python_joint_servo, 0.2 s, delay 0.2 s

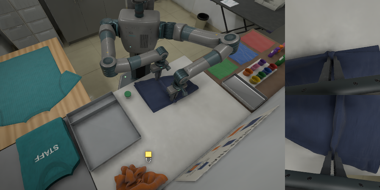R joints 93 -9 -88 111 -87 90 -92, 357 167 824, 0 0 -100, 53 -85 0, 9. L joints 116 49 -121 117 -79 73 -87, 536 280 823, 0 0 -100, 53 -85 0, 8. Torso joints 542. Base. Camera 1063 87 1715, -52 -3 -85, -7 100 1
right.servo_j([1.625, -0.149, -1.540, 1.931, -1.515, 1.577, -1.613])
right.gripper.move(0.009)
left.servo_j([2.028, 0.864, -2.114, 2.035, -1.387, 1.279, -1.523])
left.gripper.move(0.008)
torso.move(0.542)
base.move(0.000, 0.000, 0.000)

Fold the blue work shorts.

right.servo_j([1.700, -0.201, -1.448, 1.873, -1.421, 1.624, -1.615])
right.gripper.move(0.005)
left.servo_j([2.128, 0.927, -2.082, 2.044, -1.302, 1.393, -1.571])
left.gripper.move(0.006)
